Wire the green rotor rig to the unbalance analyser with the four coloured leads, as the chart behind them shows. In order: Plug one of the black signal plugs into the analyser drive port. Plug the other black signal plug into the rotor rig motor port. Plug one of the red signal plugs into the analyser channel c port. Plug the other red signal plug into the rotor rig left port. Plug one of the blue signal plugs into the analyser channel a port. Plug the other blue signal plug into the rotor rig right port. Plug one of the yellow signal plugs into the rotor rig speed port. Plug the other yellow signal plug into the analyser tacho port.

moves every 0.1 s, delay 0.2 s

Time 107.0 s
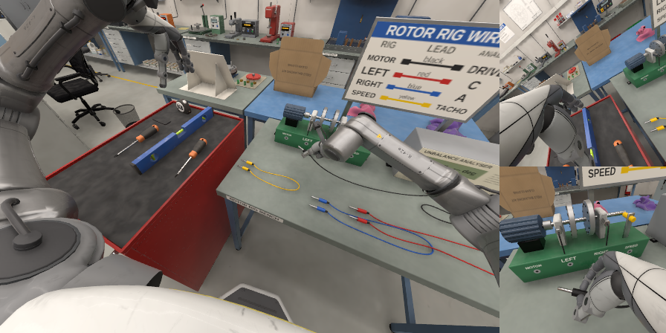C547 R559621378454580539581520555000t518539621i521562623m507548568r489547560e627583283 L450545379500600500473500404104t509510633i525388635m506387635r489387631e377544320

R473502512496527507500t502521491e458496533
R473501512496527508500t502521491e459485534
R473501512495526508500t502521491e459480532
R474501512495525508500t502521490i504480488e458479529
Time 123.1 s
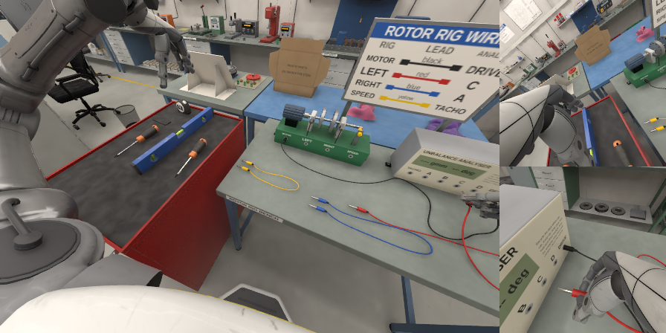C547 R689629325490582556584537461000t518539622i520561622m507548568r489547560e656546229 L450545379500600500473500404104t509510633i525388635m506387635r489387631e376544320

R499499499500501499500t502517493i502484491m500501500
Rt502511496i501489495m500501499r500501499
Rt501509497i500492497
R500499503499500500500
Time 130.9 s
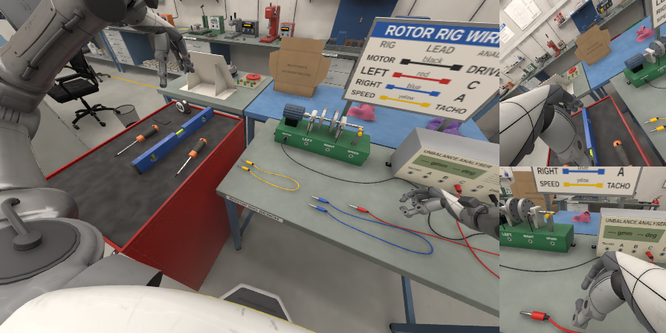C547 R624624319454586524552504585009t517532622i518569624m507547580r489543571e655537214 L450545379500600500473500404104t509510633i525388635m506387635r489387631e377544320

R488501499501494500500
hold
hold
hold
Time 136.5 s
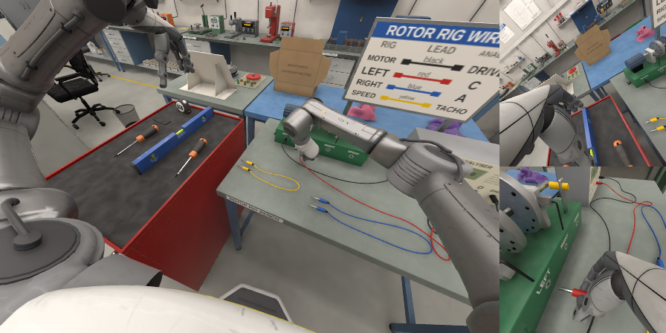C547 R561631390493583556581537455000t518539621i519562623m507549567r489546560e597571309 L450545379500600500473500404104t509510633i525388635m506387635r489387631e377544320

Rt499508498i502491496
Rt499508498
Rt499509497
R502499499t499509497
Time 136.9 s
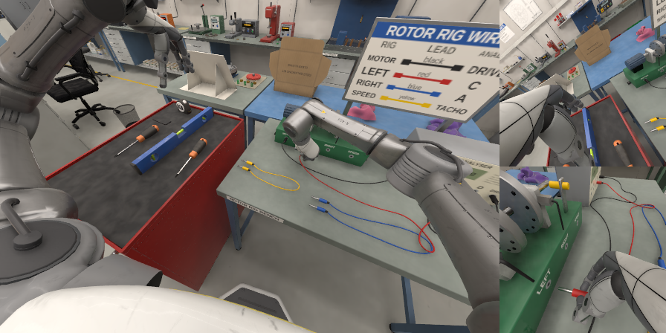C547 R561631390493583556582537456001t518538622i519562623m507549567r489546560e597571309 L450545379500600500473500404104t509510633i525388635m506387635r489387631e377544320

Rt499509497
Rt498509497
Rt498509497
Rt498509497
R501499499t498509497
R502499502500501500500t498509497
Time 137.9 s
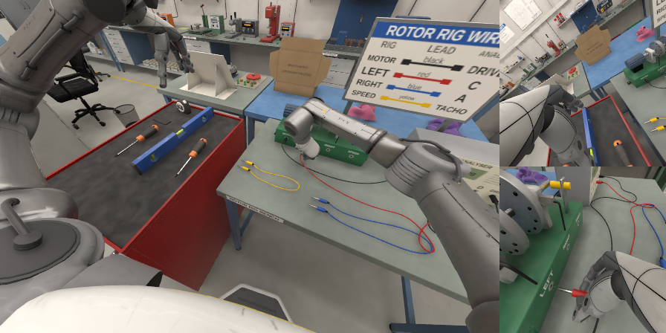C547 R562631392493583556581537454002t518538622i520562623m507549567r489546560e597571309 L450545379500600500473500404104t509510633i525388635m506387635r489387631e377544320

R504499505t498509497
R504499506t498509497
R503498505t498509497
R502498502t498509497
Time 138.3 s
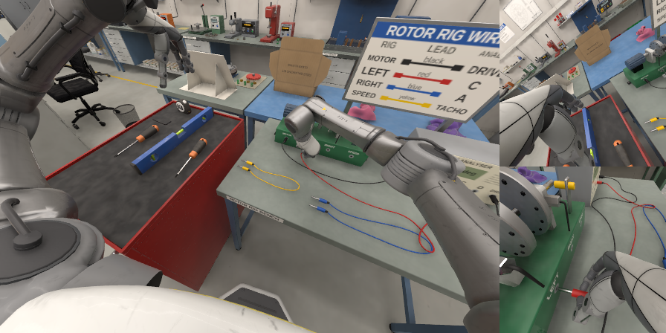C547 R564632394494583555580537453002t518538622i520562623m507549567r489546560e594570310 L450545379500600500473500404104t509510633i525388635m506387635r489387631e377544320

Rt498509497
Rt498509497
Rt498509497
R501499499t498511496i501490495m500500501
R502499502t498512495i502489494
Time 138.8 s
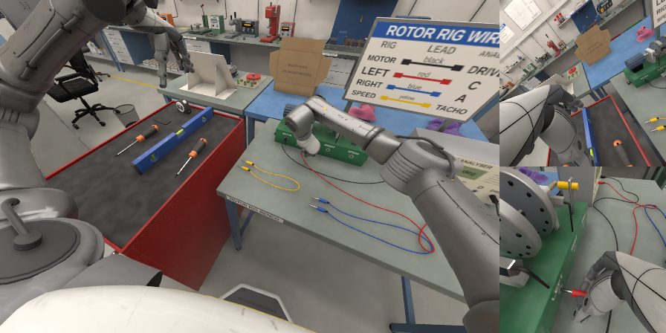C547 R564632396494583555580537453002t518538622i520562623m507549567r489546560e593570310 L450545379500600500473500404104t509510633i525388635m506387635r489387631e377544320

R504499505t498513495i502487494
R503499505t498513495
R503499503t498514495i502486493
R503499503t498517494i503483491
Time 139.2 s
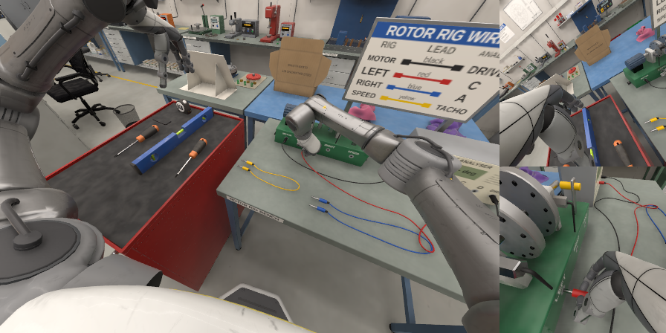C547 R565632397494583555580537453001t518538621i520562623m507549568r489546560e593569311 L450545379500600500473500404104t509510633i525388635m506387635r489387631e377544320

R503499503t499520492i504481489
R502499503t499523490i503479487
R502499502t500525488i504476484
R503499502t500528487i505474482
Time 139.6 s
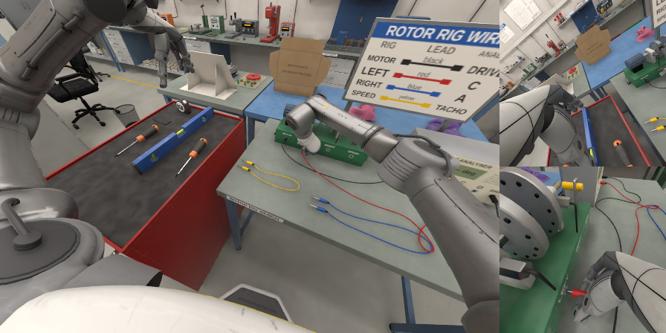C547 R566632399494583555580537453001t518538622i519561623m507549568r489546560e592569311 L450545379500600500473500404104t509510633i525388635m506387635r489387631e377544320

R504499503t500527487i505474482
R504499505t500527487
R505499507t500527487
R506498508t500527487
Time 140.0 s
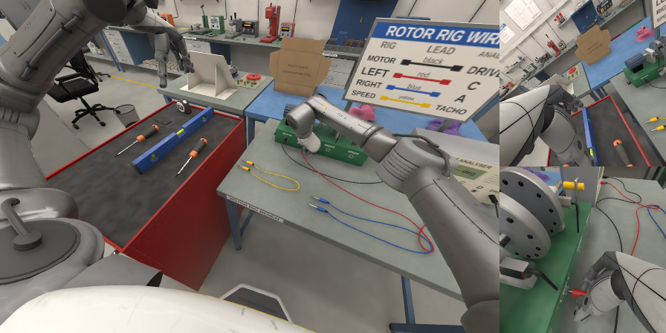C547 R566632400494583555580537453000t518539621i520561623m507549568r489546560e592569312 L450545379500600500473500404104t509510633i525388635m506387635r489387631e377544320

R507498510t503527487i505475483
R507499510t503527487
R506499508t503527487
Rt503527487i505475484
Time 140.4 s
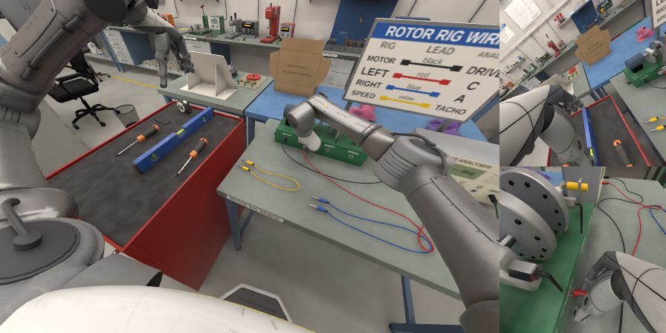C547 R567632402494583555580537453000t518539621i519561622m507549568r489546560e590569313 L450545379500600500473500404104t509510633i525388635m506387635r489387631e377544321

Rt503527487
Rt503527487
Rt503527487
Rt503527487
R502498501t503527487
R501498499t503527487
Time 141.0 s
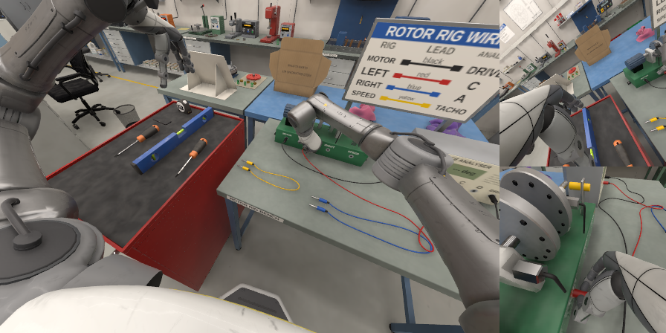C547 R568632403494583555580537453000t518539621i519561622m507549568r489546560e589569313 L450545379500600500473500404104t509510633i525388635m506387635r489387631e377544320

R500499498t503527487
R500499496t503527487
Rt503527487
Rt503526488i505477486
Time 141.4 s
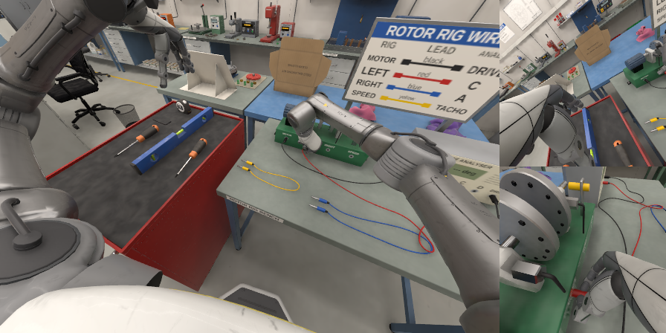C547 R567632402494583555580537453000t518539622i519561622m507549568r489546560e590568312 L450545379500600500473500404104t509510633i525388635m506387635r489387631e377544320

Rt502523490i504479488m500500499
Rt502524489i504479487
Rt502519492i504482490
R500499498t501507498i501494497m500500501
R500499499t500499500i499500500m500500501
hold
R501499499i500500499
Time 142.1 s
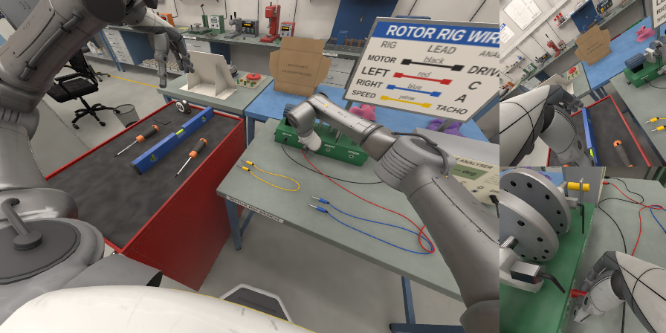C547 R567632401494583555580537453001t518538622i519561623m507549567r489546560e590568312 L450545378500600500473500404104t509510633i525388635m506387635r489387631e377544319

R500499499t500500499i500500499
R500499498t500498499i500502499
R500499496t499496500i499504500
R499497494
R500488491t500499500m500499502r500499502
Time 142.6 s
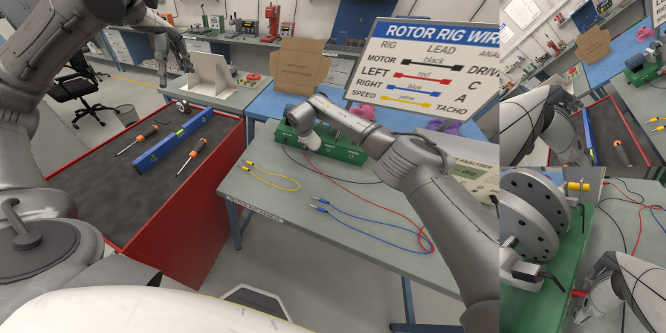C547 R567632401494583555580537453004t517536622i519564623m507549568r489546560e590568312 L450545379500600500473500404104t509510633i525388635m506387635r489387631e377544319

R500479486500499500500i500501500m500499506r500499505
R496473480501494499500i500501501m500500506r500498508
R491473474501489498500m500500507r500498507
R490477465502482496500m500499506r500499505e530495487
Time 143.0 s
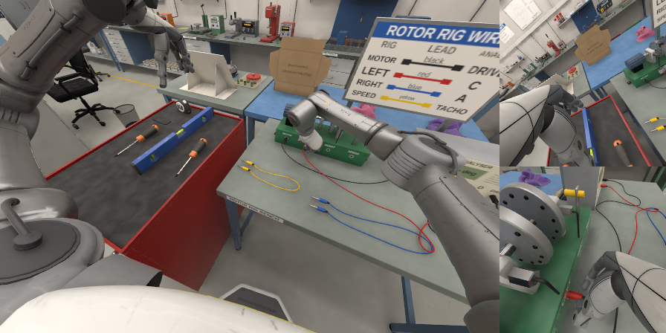C547 R567627398494583555580537453008t517533622i518567623m507548570r489545562e594567311 L450545378500600500473500404104t509510633i525388635m506387635r489387631e377544319

R492484456502475494500i500501500m500500502r500499503
R501494452503472493500t500499501m500500502r500500502
R511503452503471493500m500500502
R515507451502471494500r500500501
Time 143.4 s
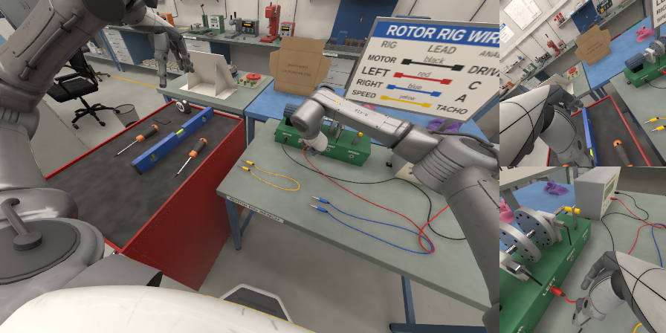C547 R562617384485582556592533477008t517533622i518568624m507547578r489544570e609563304 L450545379500600500473500404104t509510633i525388635m506387635r489387631e377544319

R515508451502471494500
R514508452502471493500
R514508452502471493500
R514507452503471494500
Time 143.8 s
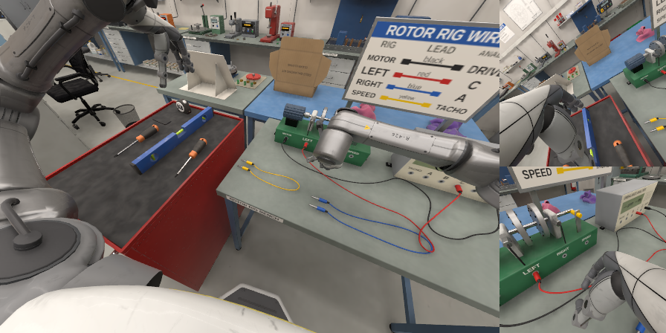C547 R566619366472581551596524514009t517532623i518569624m507547580r489543571e629560289 L450545379500600500473500404104t509510633i525388635m506387635r489387631e377544320

R514507451503471494500
R514507452503471494500
R514508453502471494500
R513507457502473494500
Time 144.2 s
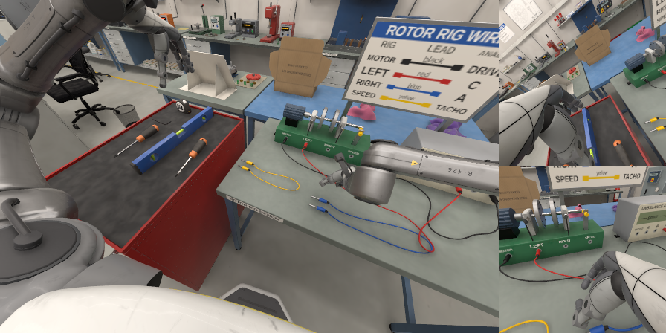C547 R571623345461583540583513555010t517532623i518569624m507547580r489543571e645555268 L450545379500600500473500404104t509510633i525388635m506387635r489387631e377544320

R511505462503476495500
R508504471502482497500
R505502481501488498500
R503501491500494499500
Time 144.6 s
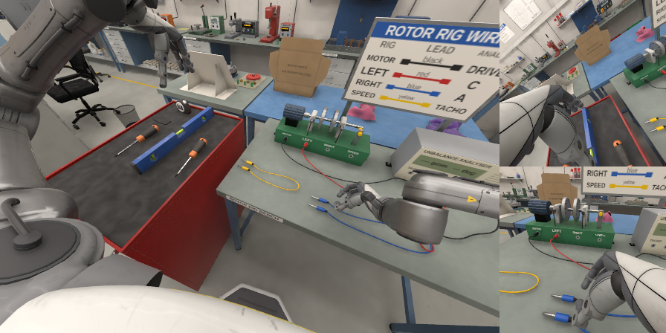C547 R577626324455586525551502586010t517532623i518569624m507547580r489543571e653547246 L450545379500600500473500404104t509510633i525388635m506387635r489387631e377544320

hold
hold
R500499499
hold
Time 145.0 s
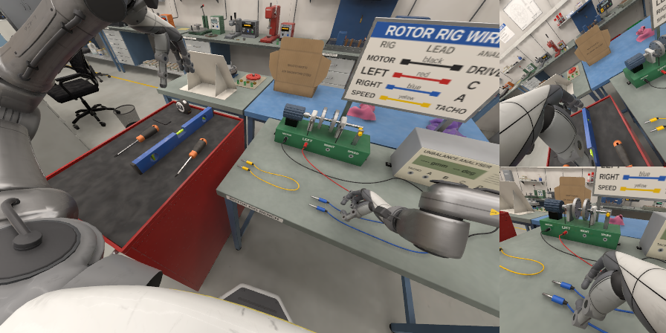C547 R578627319454587520541500591010t517532623i518569624m507547580r489543571e654544240 L450545379500600500473500404104t509510633i525388635m506387635r489387631e377544320

hold
hold
R499500499
hold
R499499499
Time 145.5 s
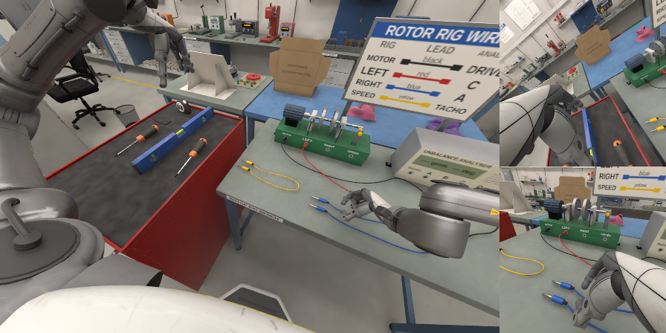C547 R578627318454587520541500591010t517532623i518569624m507547580r489543571e655544240 L450545379500600500473500404104t509510633i525388635m506387635r489387631e377544320

hold
hold
R492505503
R483512507500502500500
R479517510e493526530
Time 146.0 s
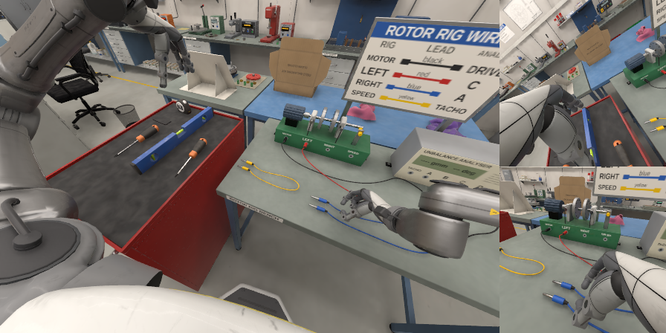C547 R578627318454587520541500591010t517532623i518569624m507547580r489543571e654545240 L450545379500600500473500404104t509510633i525388635m506387635r489387631e377544320

R478519510501502500500e491526531
R483518507501502500500e491524524
R490516503
R495514501
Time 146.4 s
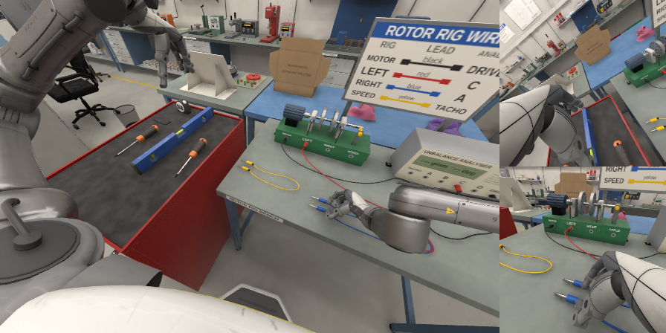C547 R569635323454586522543500590010t517532623i518569624m507547580r489543571e652554251 L450545379500600500473500404104t509510633i525388635m506387635r489387631e377544320

R498512500
R499507499
R500505499i499501501
Ri499502501
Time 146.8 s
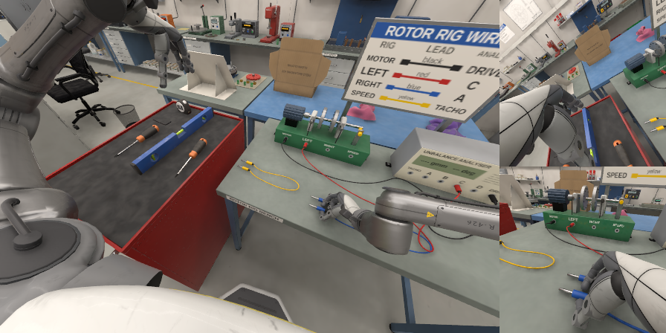C547 R567641324455586523544499590008t517532623i519567623m507547580r489543571e650561256 L450545379500600500473500404104t509510633i525388635m506387635r489387631e377544320

hold
Ri498505502
Rt501502499i499503502
R500504499t501506500i500499502
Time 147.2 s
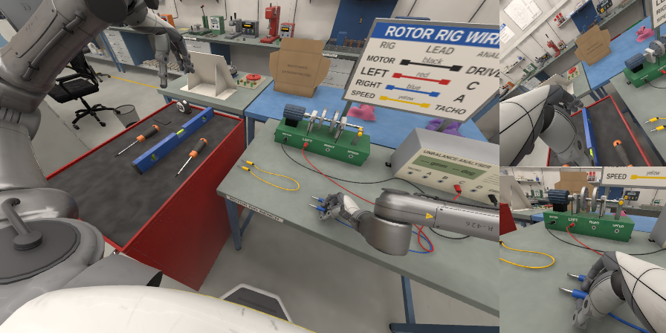C547 R567641325455586523544498590008t517532623i519565622m507547580r489543571e650562256 L450545379500600500473500404104t509510633i525388635m506387635r489387631e377544321

R500505499i500498502
R500505500t501505500i500497501
R501504500i500497499
R501504499499500500500t501511496i502489494m500500498r500500498
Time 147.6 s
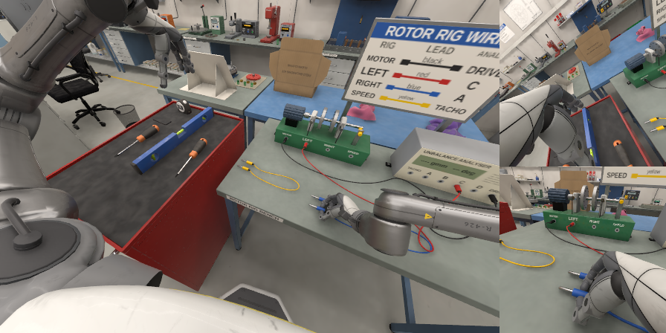C547 R567641324455586523544499590002t517537622i519564624m507547580r489543571e650562256 L450545379500600500473500404104t509510633i525388635m506387635r489387631e377544321

Rt502519493i504482490m500500496r500500497
Rt502522491i504479487r500500497
Rt502521492m500500497r500500497
R501503499t502521492i504481489m500500497r500500497
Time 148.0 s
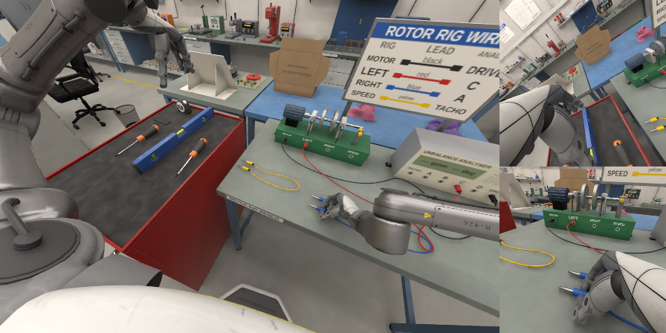C547 R567642324455587522544500590000t518538621i519562622m507547577r489543569e650562256 L450545379500600500473500404104t509510633i525388635m506387635r489387631e377544320

Rt502521492m500500497r500500497
R501502499t502520492m500500497r500500497
R501494499500502500500t502520492i504480488m500500497r500501497
R503483499500504501500t502520492m500500497r500501497
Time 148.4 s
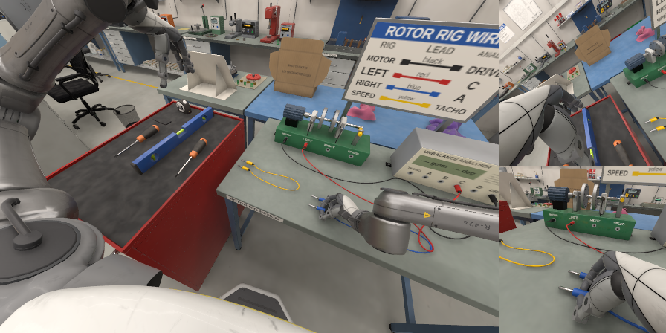C547 R567642324455587522544500590000t518539621i519562622m507547573r489543565e650562256 L450545379500600500473500404104t509510633i525388635m506387635r489387631e377544320

R509473499499508502500t501517494i503484491m500500497r500501497
R518468499499512503500t500511497i502489494m500500497
R532466499498517504500t500510498i501489495m500501498r500501498
R544465500498522506500t500513496i501487493r500502499
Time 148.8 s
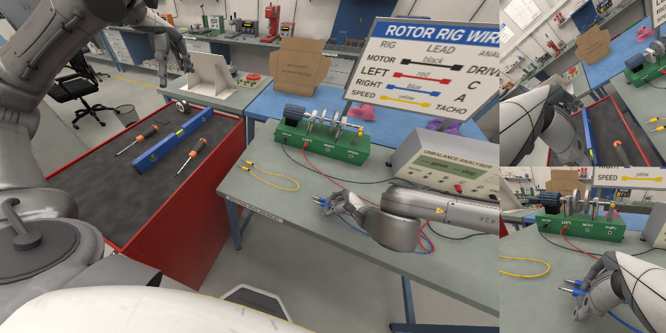C547 R570634324456586525552502585000t518539621i520562623m507547569r489545561e651558254 L450545379500600500473500404104t509510633i525388635m506387635r489387631e377544320

R554475501497524506500t501516494i503485492e507470470
R560489502497525506500t501518492i503483490
R562497502497525506500t501520491i504481489
R563500501497525506500t501521491i503480488
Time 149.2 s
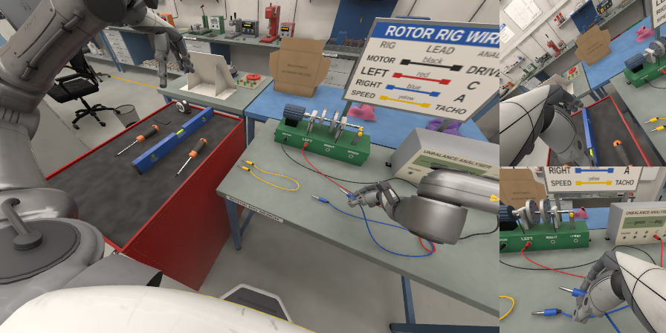C547 R590622325459583536577510564001t518538622i519562623m507548568r489546560e654546243 L450545379500600500473500404104t509510633i525388635m506387635r489387631e377544320

R563501501497525506500t502522491i501480488
R563501502497525506500t502522491
R562500502497525505500t502522491
R562501502497525505500t502522491e500495496
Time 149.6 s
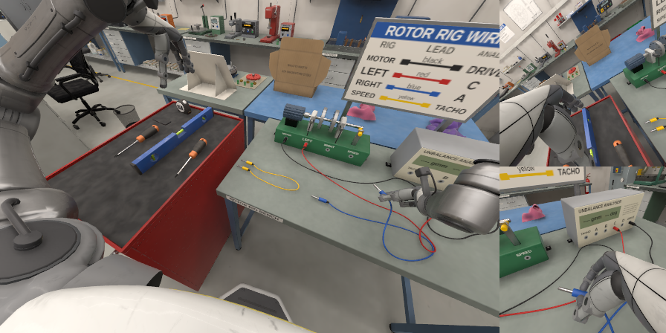C547 R618622327466582547593521530000t518539622i520561623m507548568r489547560e655541231 L450545379500600500473500404104t509510633i525388635m506387635r489387631e377544320

R562501502497525505500t502522491
R561501502498525505500t502522490
R555502504498523505500t502522490
R546505507498520504500t502522490
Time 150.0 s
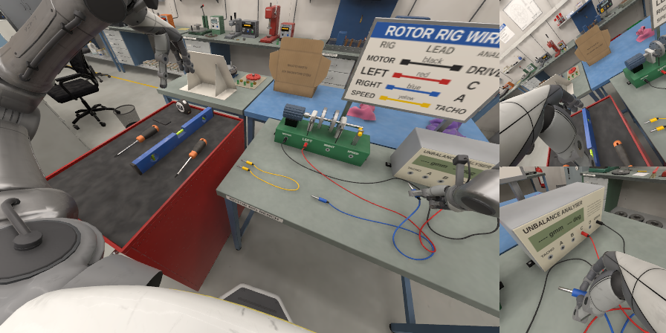C547 R646623329478581554595530493000t518539622i520561623m507548568r489547560e655539228 L450545379500600500473500404104t509510633i525388635m506387635r489387631e376544320

R533510512498517504500t502521490
R522514517498514503500t502521490
R513516518498511502500t502521490
R508514516499509501500t502521491
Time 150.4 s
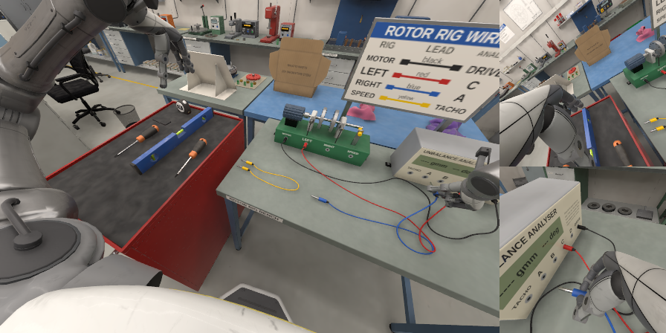C547 R665626333488582556586537465000t518539622i520561623m507548568r489547560e655543233 L450545379500600500473500404104t509510633i525388635m506387635r489387631e376544320

R503508510500506500500t502521491
R500502503t502520491
Rt501515494i502485492m500501499
Rt500509497i501491495r499501499
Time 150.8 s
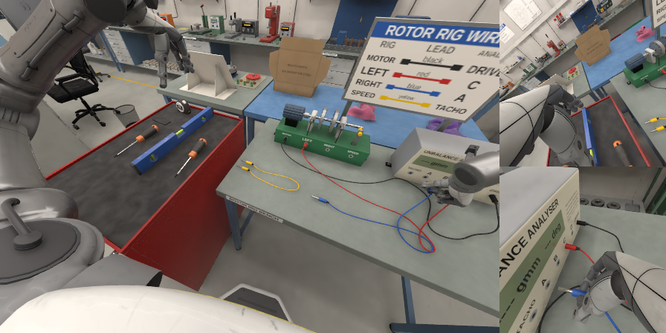C547 R668632339492582556581538455000t518539622i520561623m507548568r489547560e654549242 L450545379500600500473500404104t509510633i525388635m506387635r489387631e376544320

Rt500509497
R500499500t500510497
R501499503t500510496r500499501
R503499505500499500500t500510496m500499501
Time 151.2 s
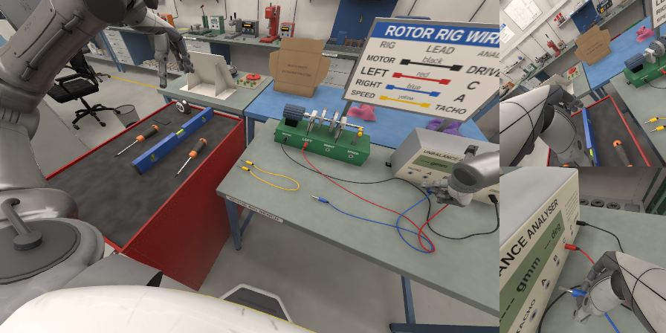C547 R668632339493582556581538455001t518538622i519562623m507549567r488547559e654549242 L450545379500600500473500404104t509510633i525388635m506387635r489387631e376544320

R503498506501499500500t500510496
R503498507501499500500t500510497
R503498507t500510497
R502499506t500510497
